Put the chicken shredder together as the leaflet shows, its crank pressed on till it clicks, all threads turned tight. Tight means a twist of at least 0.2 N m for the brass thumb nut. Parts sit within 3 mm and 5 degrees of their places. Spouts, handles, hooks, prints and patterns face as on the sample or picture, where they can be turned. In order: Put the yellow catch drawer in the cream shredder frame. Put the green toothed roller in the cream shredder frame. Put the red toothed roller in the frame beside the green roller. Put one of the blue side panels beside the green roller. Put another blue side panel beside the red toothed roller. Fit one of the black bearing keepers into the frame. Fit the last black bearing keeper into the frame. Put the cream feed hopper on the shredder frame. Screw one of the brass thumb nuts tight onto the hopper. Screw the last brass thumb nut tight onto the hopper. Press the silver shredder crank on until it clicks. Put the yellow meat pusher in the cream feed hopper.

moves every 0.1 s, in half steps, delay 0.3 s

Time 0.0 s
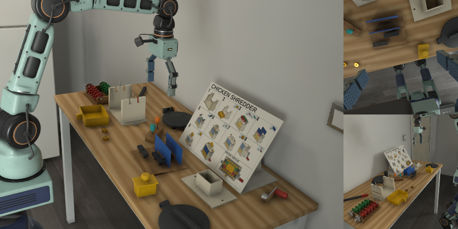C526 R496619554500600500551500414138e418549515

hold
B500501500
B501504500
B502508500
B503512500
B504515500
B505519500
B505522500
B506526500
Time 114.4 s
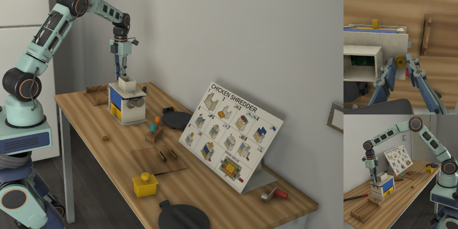C526 R446661691500600500426500567024e409564617

R502500501500500500500
hold
hold
hold
hold
R500500500500504500500
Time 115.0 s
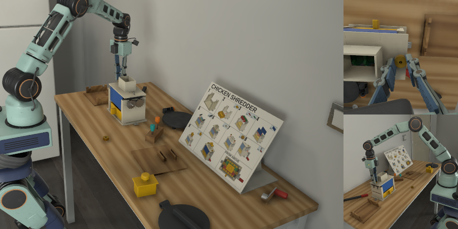C526 R446661691500600500426500567024e409564617

R502500501500522500500
R502500501500546500500
R502500501500574500500
R502500501500594500500
R502500501498604499500
R502500501500608497500
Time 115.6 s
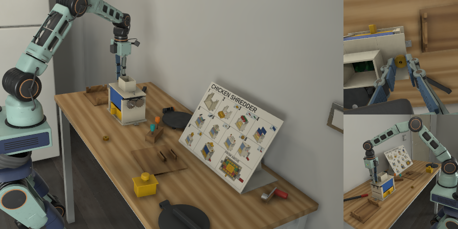C526 R446661691500600500444500583024e408564617

R502500501500608497500
R500500503500606497500
R500500503500606500500
R502500504500606500500e475500516
R502500504500606497500
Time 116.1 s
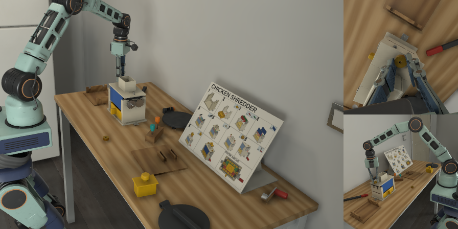C526 R446661691500600500537500593024e404563620

R502500504500608497500
R502500504501606498500
R503500502501606498500
R505500504501608498500
R505500504501606498500
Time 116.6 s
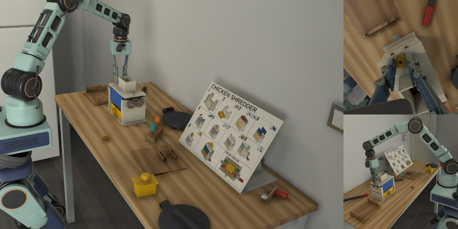C526 R445661691500600500598500521024e398563624

R505498504500606497500
R505498504500606497500
R505498504500608497500e474508518
R506498502500608497500
R506498502500606497500
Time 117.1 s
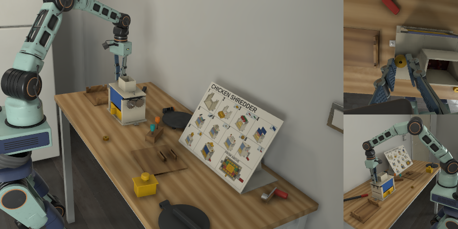C526 R445662691499600500572500430024e393564627

R506498502501606496500
R506498502501608496500
R507498500500608497500
R507498500500606497500
R507498500500608497500e473514522
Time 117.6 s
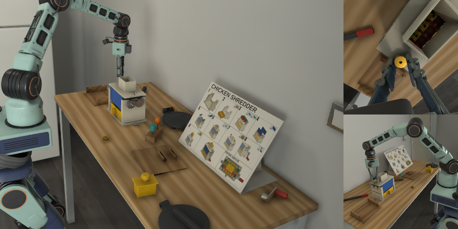C526 R445662691499600500480500402024e388566631

R507496500500606497500
R507496500500606497500
R507496500500608497500
R507496500500608497500
R507496500500608497500
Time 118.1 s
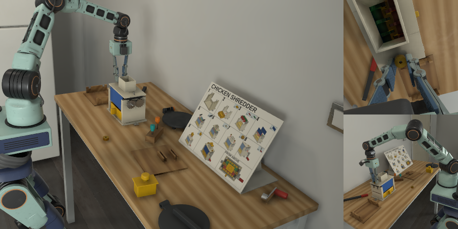C526 R445662692499600500407499463024e382569636

R507496500500604497500
R506496499500586497500
R504496501500560497500
R504494501500534497500
hold
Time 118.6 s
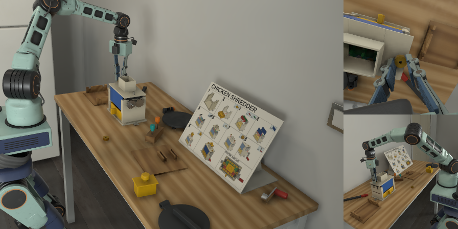C526 R445662691499600500417499555024e377573641

hold
R500500500500500500500
hold
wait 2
R503498500500498500510
R504496501501492498508
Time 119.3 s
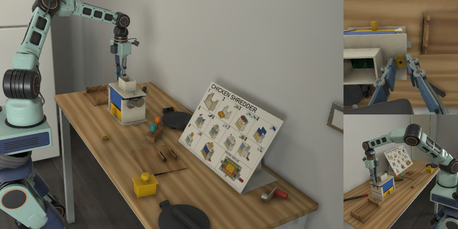C526 R445662691499600500430499572024e375574642

R504496501501474498500
R500500500498450499500
R500502500498422499500
R500500500499402502500
R500498500499390502500
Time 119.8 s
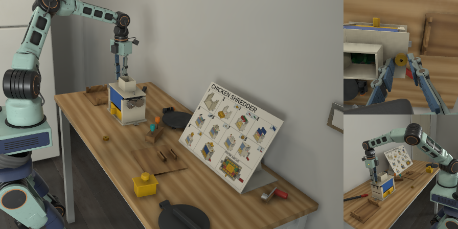C526 R446662692500600500421500561032e376574641

R500500500500390500500
R500500500500390500500
R501500498499388502500e519488484
R501502498499388502500
R500502500500388500500
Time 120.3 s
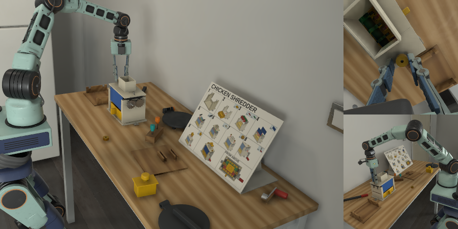C526 R446662692500600500404500472032e381569637

R500500500502388501500
R500500500499388502500
R500500500499388502500
R499500502499390502500e515496486
R498500499500390500500
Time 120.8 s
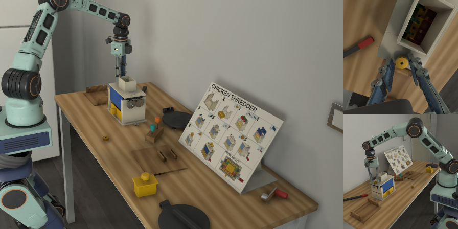C526 R446662691500600500476500403032e387566632

R498502499500390500500
R500500500499388502500
R500500500499388502500
R499500502500388503500
R499500502502388501500
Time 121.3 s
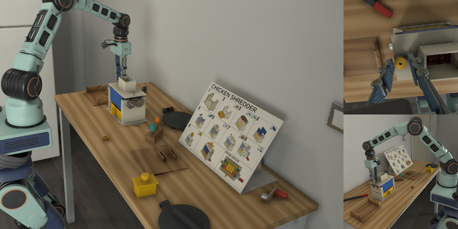C526 R446662691500600500571500430032e392564628

R500500500500390500500e516498489
R500502500500390500500
R500502500499388502500
R501500498499388502500
R500500500502390501500
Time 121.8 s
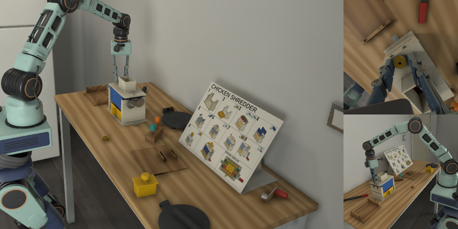C526 R446662692500600500596500526032e398563624

R499500502502390501500
R499500502500388500500e514500491
R500500500500388500500
R498500499500388500500
R498502499499392502500
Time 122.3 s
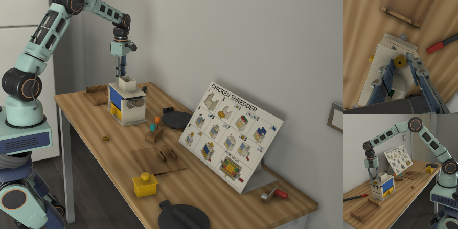C526 R446662692500600500526500596032e404563620

R500502500500412503500
R502500501502436501500
R500498500500464500500
R498500499500486500468
hold
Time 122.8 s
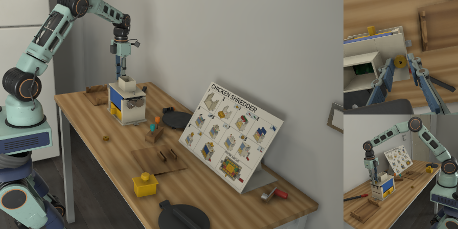C526 R446662692500600500439500579032e409564617

R500500500500508500500
R500498500500526500500
R500498500500550500500
R500498500500578500500
R500498500500600497500
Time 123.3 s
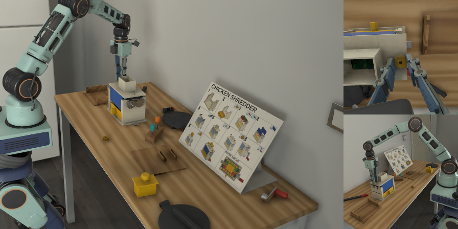C526 R446662691500600500433500575026e410564617

R502498501500608497500e472496517
R500498503498612499500
R500498503500612500500
R500498503500612500500
R500498503498610499500
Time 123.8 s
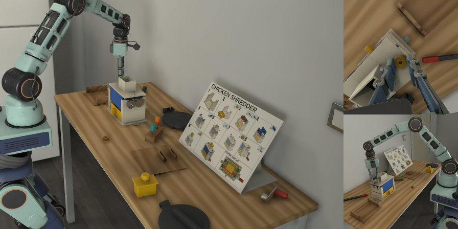C526 R446662691500600500509500600026e405563619

R502498504500610497500
R502498504501612498500
R502498504501612498500
R502498504501614498500e474502518
R505498504501612498500
